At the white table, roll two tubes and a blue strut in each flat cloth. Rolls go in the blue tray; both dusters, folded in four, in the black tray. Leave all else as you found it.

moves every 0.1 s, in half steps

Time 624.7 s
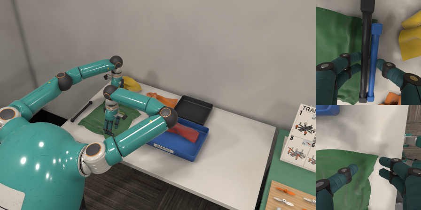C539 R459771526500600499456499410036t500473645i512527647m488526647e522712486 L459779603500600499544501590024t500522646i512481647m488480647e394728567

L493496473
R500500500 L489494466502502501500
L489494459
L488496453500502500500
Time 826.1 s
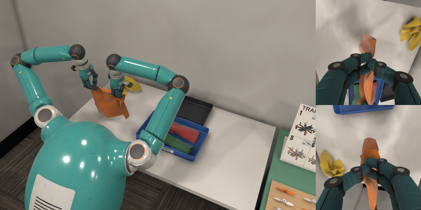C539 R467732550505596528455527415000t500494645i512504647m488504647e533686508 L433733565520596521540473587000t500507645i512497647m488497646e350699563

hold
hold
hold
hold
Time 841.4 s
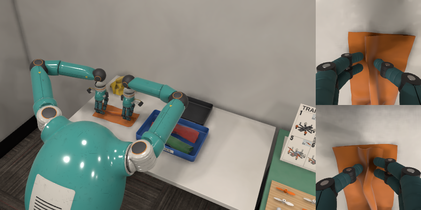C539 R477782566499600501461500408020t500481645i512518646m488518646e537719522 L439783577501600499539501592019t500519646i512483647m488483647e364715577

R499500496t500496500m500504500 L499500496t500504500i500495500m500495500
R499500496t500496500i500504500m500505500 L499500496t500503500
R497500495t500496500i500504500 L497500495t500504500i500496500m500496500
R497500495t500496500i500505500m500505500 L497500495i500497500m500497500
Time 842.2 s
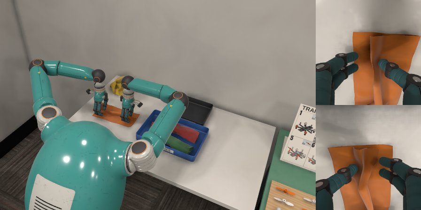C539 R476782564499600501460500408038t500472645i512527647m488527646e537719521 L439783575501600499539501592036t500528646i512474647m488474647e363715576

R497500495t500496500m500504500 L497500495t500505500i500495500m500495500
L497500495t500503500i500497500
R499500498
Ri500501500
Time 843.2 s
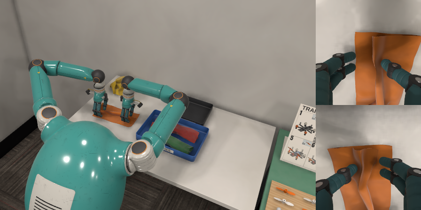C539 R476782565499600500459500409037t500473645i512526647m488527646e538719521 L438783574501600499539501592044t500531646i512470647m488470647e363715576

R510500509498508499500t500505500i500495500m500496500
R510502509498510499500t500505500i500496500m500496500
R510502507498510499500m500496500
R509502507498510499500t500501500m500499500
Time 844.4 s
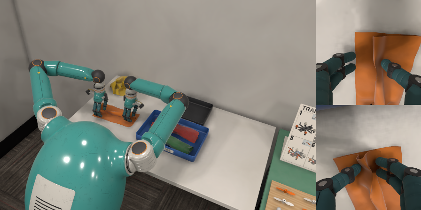C539 R479785567499600499447498415025t500479645i512521646m488521647e538720521 L438783574501600499539501592044t500531646i512470647m488470647e363715576

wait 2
Rt500499500
R500502500
R500504500
R500506500
R500508500
Ri500500501
R500506500498500499500
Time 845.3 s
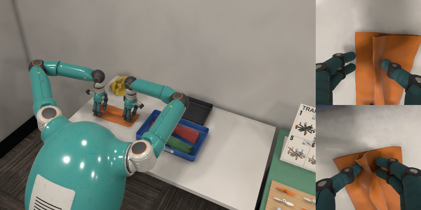C539 R479786567499600499447499415025t500478645i512520646m488521647e538720521 L438783574501600499539501592044t500531646i512470647m488470647e363715576

R500504500t500498501i500501501
hold
hold
R500502500
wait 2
Rt500497501i500503500m500502500
R501504498t500496501i500504500
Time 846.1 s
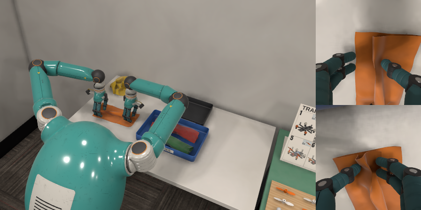C539 R479785567499600498447498415026t500478645i512521647m488521647e537720521 L438783574501600499539501592044t500531646i512470647m488470647e363715576

R499504498t500494501i500506500m500504500
R499504496t500494501m500503500
R499502496t500492500i500506500m500504500
R499502498
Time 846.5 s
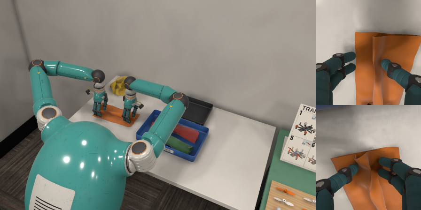C539 R479785566499600499447498415037t500472646i512527647m488525647e538720521 L438783574501600499539501592044t500531646i512470647m488470647e363715576

R499504498t500492500i500505500m500504500
R497502497t500496500i500502500
R497502495i500504500m500504500
Rm500504500
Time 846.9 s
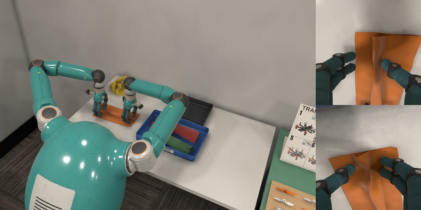C539 R478786566499600498447498415044t500468646i512529646m488528646e538720521 L438783574501600499539501592044t500531646i512470647m488470647e363715576

R499502498t500498500i500505500m500506500
R497502495i500505501m500506500
R497502495t500496500i500506501m500507500
R497504495m500506500
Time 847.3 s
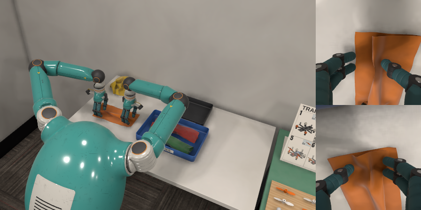C539 R478786565499600498447498415051t500466645i512533647m488534646e538720521 L438783574501600499539501592044t500531646i512470647m488470647e363715576

Rt500495500i500507500m500506500
R499502498m500505500
R497502495t500494500i500509500m500506500
R497502495
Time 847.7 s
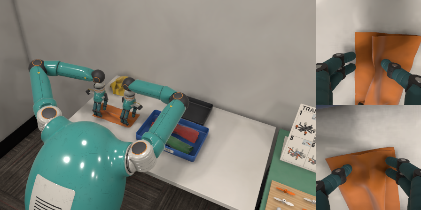C539 R477786564499600498447498415060t500461645i512539646m488539646e538720521 L438783574501600499539501592044t500531646i512470647m488470647e363715576

R499502498
Rt500499500i500502500
Rt500506500i500495500m500495500
Rt500512499i500490500m500490500
Rt500517497i500486499m500487499
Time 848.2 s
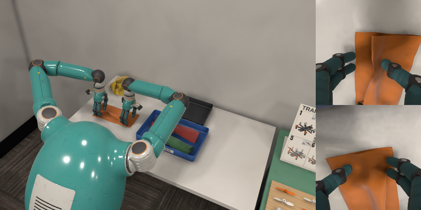C539 R477786564499600498447498415055t500465645i512537646m488537646e538720521 L438783574501600499539501592044t500531646i512470647m488470647e363715576

Rt500512498m500489499
R500502500i500492499m500492499
R500502500t500502501m500495500
Rt500500501i500498500
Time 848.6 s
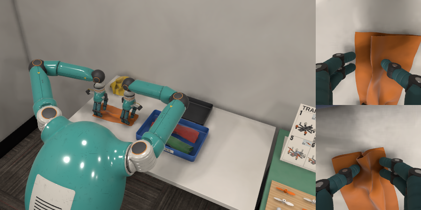C539 R477786564499600498447498415032t500477644i512526645m488526645e538720521 L438783574501600499539501592044t500531646i512470647m488470647e363715576

Rt500499501i500499501m500499501
R500500500m500500501
Rt500498501i500500501
hold
R500500500
R500498500
hold
R500498500
hold
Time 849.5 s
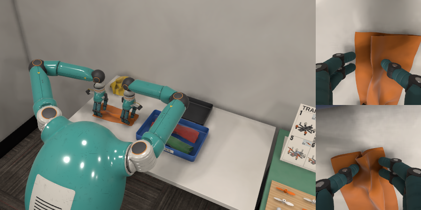C539 R477785564499600498447498415034t500475645i512526646m488526646e538720521 L438783574501600499539501592044t500531646i512470647m488470647e363715576

hold
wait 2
R500494500
R500488500
R499484502
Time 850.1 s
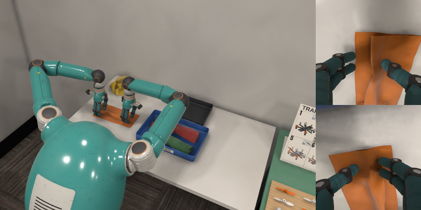C539 R477784564499600498447498415034t500475645i512526646m488526646e538719521 L438783574501600499539501592044t500531646i512470647m488470647e363715576

R499482502t500491500i500508500m500508500
R500482500t500487500i500511500m500511500
R502488501
Ri500506500
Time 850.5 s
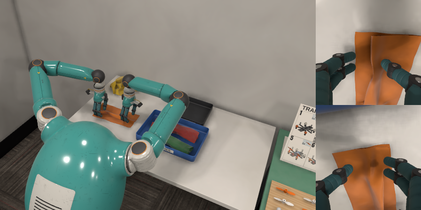C539 R477781564499600498447498415055t500463645i512535646m488535646e538717521 L438783574501600499539501592044t500531646i512470647m488470647e363715576

R500500500
R500500500 Lt500498500i500502500m500502500
L498500501t500496499i500503499m500503499
L493502504500502500500t500499500i500501500m500502500
L490502507t500496499i500503499m500504499
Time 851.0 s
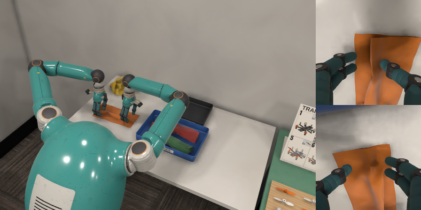C539 R477781564499600498447498415057t500462645i512537646m488537646e538717521 L437784575501600499540501592040t500529645i512472646m488472647e362715576

L489502509502504501500t500499500i500501500m500501500
L490502512t500496499i500503499m500503499
L490502512501504502500t500500501i500500501m500500501
L492502512t500498500i500502500m500502500
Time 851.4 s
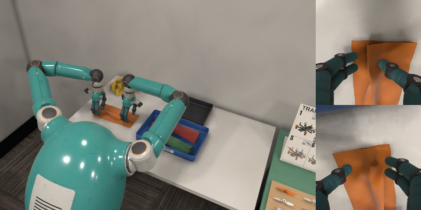C539 R477781564499600498447498415057t500462645i512537646m488537646e538717521 L435784577500600499542500591036t500526645i512474646m488474646e361715575

L496504513500504500500t500500501i500500501m500500501
L501504513t500497500i500502500m500502500
L503502511502502501500t500499500i500501500m500501500
L507500512i500502500m500502500
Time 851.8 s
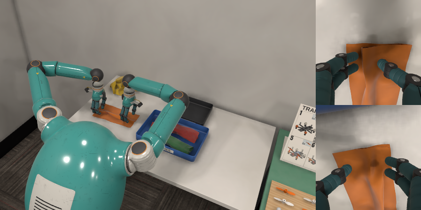C539 R477781564499600498447498415057t500462645i512537646m488537646e538717521 L435785580500600500544500590033t500525645i512475647m488475647e361716576

L508500515m500501500
L506502514
L506502514
L507502512
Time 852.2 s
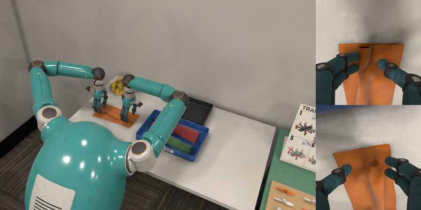C539 R477781564499600498447498415057t500462645i512537646m488537646e538717521 L437785583500600500544500590032t500525645i512476647m488476647e362717576

L506502510
L504502509
L504502509
L503502505
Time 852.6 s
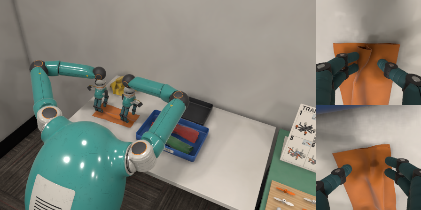C539 R477781564499600498447498415057t500462645i512537646m488537646e538717521 L438785585500600500544500590032t500525645i512476647m488476647e363717577

hold
hold
L500500500498500501500
L499500502493500502500
L499500502493500502500
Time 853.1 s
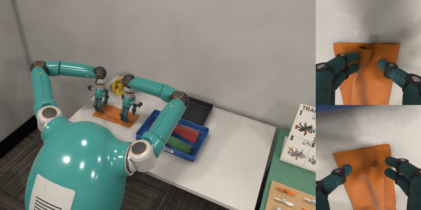C539 R477781564499600498447498415057t500462645i512537646m488537646e538717521 L438785585499600499544501590032t500525645i512476647m488476647e364717577

L498500501493500504500
L496500501491500504500
L496500499491500504500
L498500499490500506500
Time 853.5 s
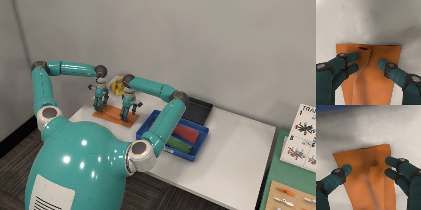C539 R477781564499600498447498415057t500462645i512537646m488537646e538717521 L437785585497600492544509590032t500525645i512476647m488476647e365718578

L498500499490500506500
L495502495
L493502490
L492500485
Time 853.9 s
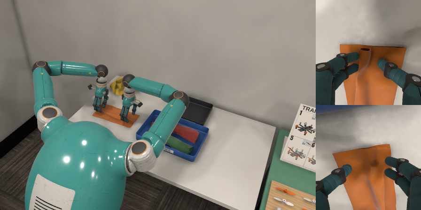C539 R477781564499600498447498415057t500462645i512537646m488537646e538717521 L436786584494599487543514589032t500525645i512476647m488476647e366718578

L490500483
L489500480
L489500480
L491500481
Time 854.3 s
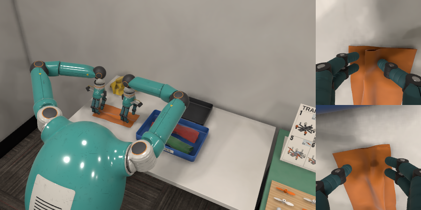C539 R477781564499600498447498415057t500462645i512537646m488537646e538717521 L434786580494599488543514589032t500525645i512476647m488476647e363718577

L493500481e495490495
L492500483
L492500483
L492500485
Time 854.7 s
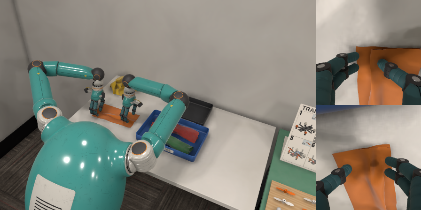C539 R477781564499600498447498415057t500462645i512537646m488537646e538718521 L432786576494599488543514589032t500525645i512476647m488476647e361717576

L494500486
L493500488
L495500488
L495500488
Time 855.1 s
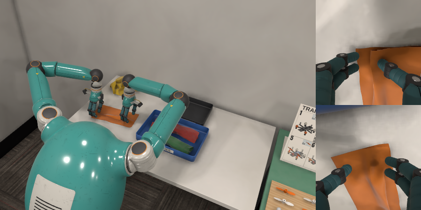C539 R477781564499600498447498415057t500462645i512537646m488537646e538718521 L431786573494599487543514589032t500525645i512476647m488476647e360716575

L496500491
L497500495
hold
hold
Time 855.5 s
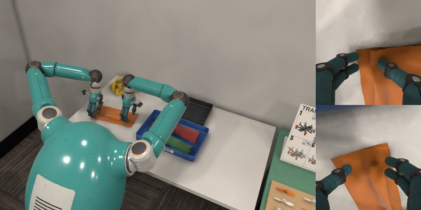C539 R477781564499600498447498415057t500462645i512537646m488537646e538718521 L430786572494599487543514589032t500525645i512476647m488476647e359716575

R498494501500506500500t500504500i500496500m500496500 L500492500
R495488503500514500500t500505500 L500484500502500499500
R493484502500518500500t500503500i500497500m500497500 L500478500
R493482502501520498500t500506500i500495500m500495500 L498476501504500499500
